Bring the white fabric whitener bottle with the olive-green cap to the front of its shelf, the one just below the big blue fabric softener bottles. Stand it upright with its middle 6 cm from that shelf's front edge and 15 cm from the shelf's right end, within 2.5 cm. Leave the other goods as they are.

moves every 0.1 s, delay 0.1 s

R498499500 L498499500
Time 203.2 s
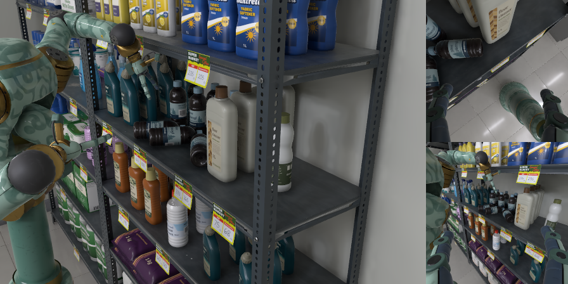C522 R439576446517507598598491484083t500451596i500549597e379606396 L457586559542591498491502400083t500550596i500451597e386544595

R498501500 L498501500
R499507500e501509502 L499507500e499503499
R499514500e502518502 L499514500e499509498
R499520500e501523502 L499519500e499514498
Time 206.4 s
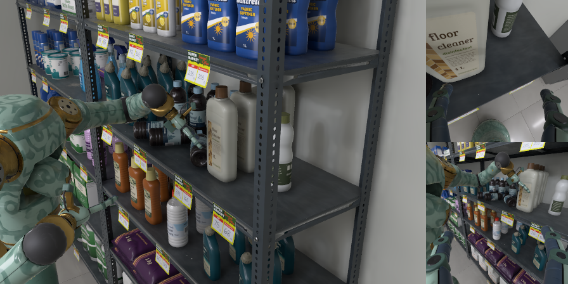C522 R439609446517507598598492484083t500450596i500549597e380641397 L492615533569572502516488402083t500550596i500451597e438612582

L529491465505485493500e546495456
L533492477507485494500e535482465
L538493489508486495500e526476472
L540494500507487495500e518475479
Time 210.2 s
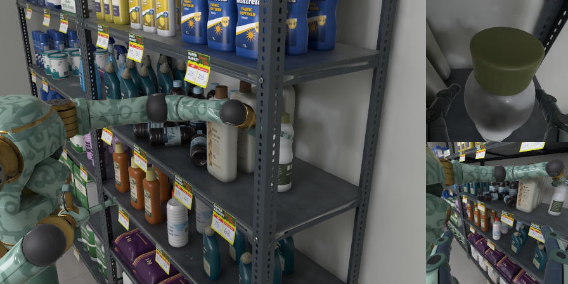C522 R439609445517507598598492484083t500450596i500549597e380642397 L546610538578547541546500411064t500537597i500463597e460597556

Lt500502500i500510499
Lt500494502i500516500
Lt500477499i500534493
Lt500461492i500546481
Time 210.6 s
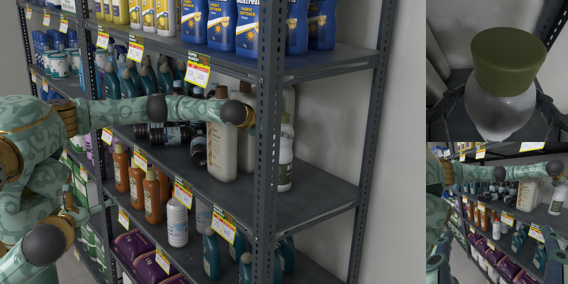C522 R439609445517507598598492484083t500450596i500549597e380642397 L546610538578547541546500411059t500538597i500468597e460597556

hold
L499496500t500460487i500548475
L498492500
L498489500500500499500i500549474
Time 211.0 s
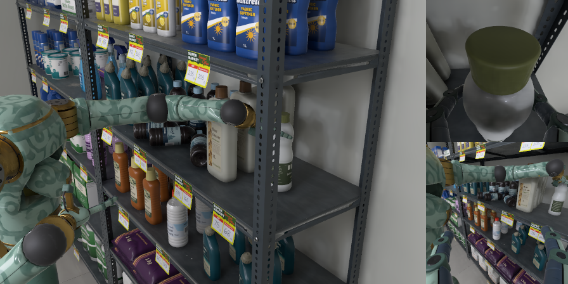C522 R440609445517507598598492484083t500450596i500549597e380642397 L546609538578548541546500411056t500534597i500467597e460597556

L497488500
L497491500
L497494500
hold
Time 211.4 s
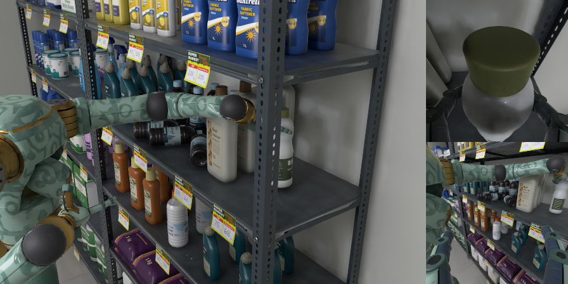C522 R439609445517507598598492484083t500450596i500549597e380642397 L546606538578547541546500411056t500534596i500467597e460595556

hold
L492498495
L485498489
L477498484
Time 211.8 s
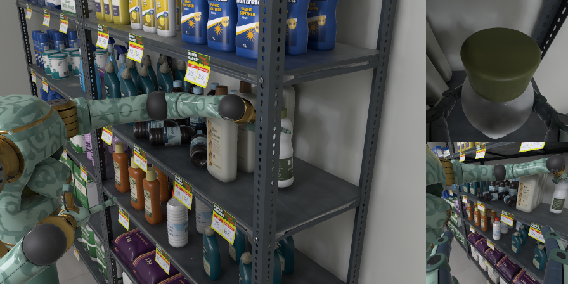C522 R440609446517507598598492484083t500450596i500549597e380642397 L543606536578547541546500411056t500534596i500467597e459596557

L471498479
L466498473500501500500
L464498471
Re502500501 L467498474e501491498
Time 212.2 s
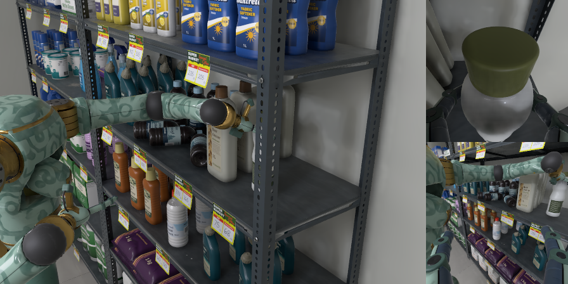C522 R439609446517507598598492484083t500450596i500549597e380642397 L530606525579547540545500411057t500534596i500466597e459596559

L473499479e501483496
L480500485500500500500e501486496
L486502490e501490496
L492505495
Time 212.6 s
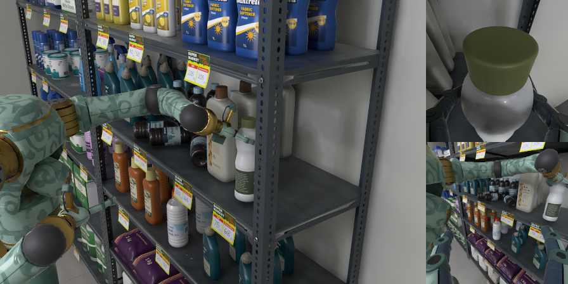C522 R439609445517507598598492484083t500450596i500549597e380642398 L521607518579547540545500411057t500534596i500466597e459590558

L496506499
L498505501
L498503501
L498501500
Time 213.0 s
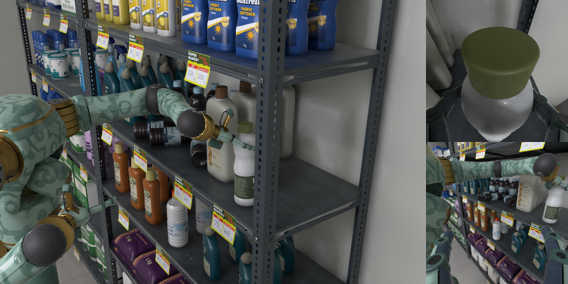C522 R439609445517507598598492484083t500450596i500549597e380642398 L520610518579547540545500411057t500534596i500466597e459591558

hold
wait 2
L499500501t500480498i500531494
L498499501t500500501i500500501
L497498500t500502500i500498500
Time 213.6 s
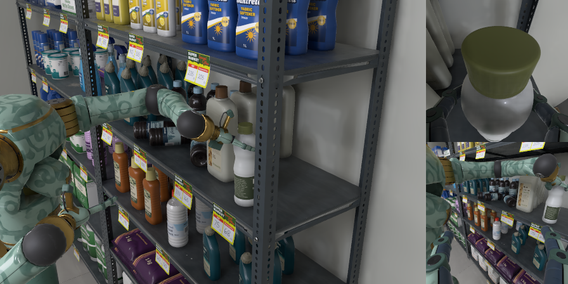C522 R439609445517507598598492484083t500450596i500549597e380642398 L520610518579547540545500411057t500534596i500466597e459591558

L495498499t500504500i500496500
L491498497t500509499i500490500e500495499
L485497494500501500500t500516498i500485499e500488497
L475496490499501502500i500489499e499485498
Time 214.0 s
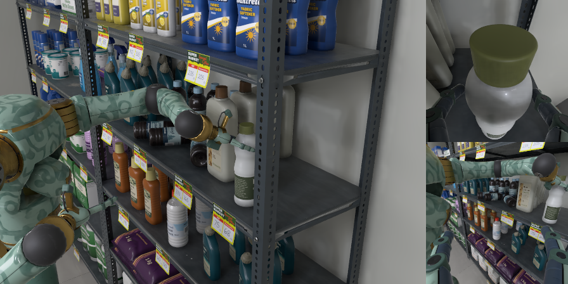C522 R439609445517507598598492484083t500450596i500549597e380642398 L518610516579547540545500411073t500542596i500459597e459589558

L467496486498502504500t500506500e498480497
L463495485497504506500t500499501e497480498
L463493486496505508500e496482500
L469494490497503507500e497485498
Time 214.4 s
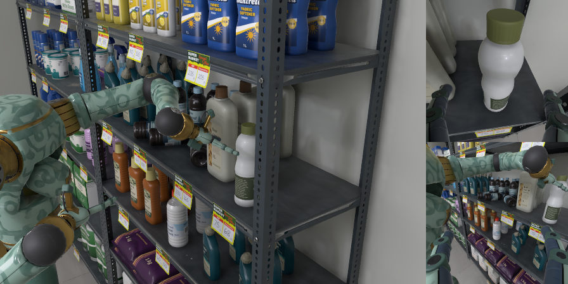C522 R439609445517507598598492484083t500450596i500549597e380642398 L504608510577553534541500409083t500551596i500450596e457580557

L477495494498502504500e497486497
L487497498499501502500e498491498
hold
hold
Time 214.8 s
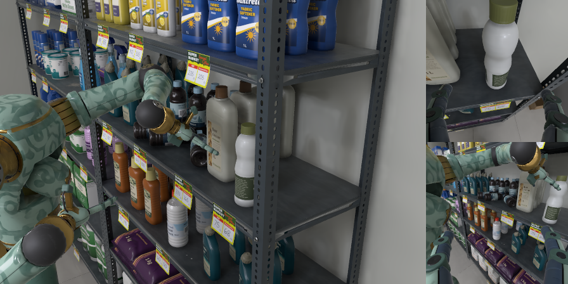C522 R439609445517507598598492484083t500450596i500549597e380641398 L496606507575559531538500408083t500550596i500450596e456576557

hold
hold
hold
hold
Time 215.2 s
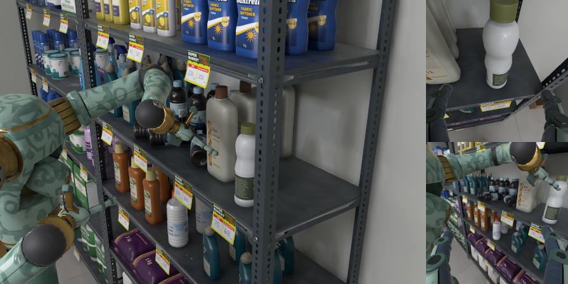C522 R439609445517507598598492484083t500450596i500549597e380641398 L496606508575559531538500408083t500550596i500450596e456576557

hold
hold
hold
hold
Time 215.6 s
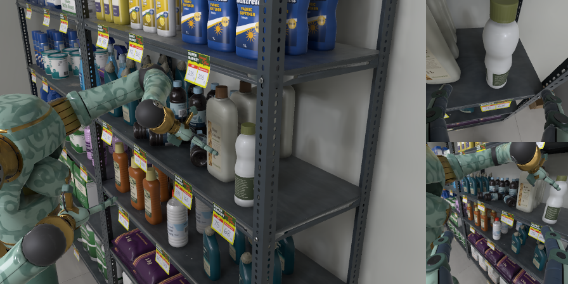C522 R439609445517507598598492484083t500450596i500549597e380641398 L496606508575559531538500408083t500550596i500450596e456576557

done
